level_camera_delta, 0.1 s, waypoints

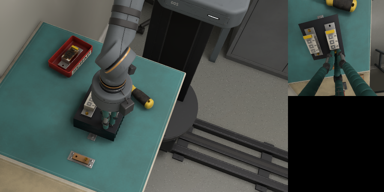R 32 990 557, 0 100 1, 98 0 20, 11. Base. Camera 1915, 11 83 55, 99 -14 0

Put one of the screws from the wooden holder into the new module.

R500506501500500500496 B500501500
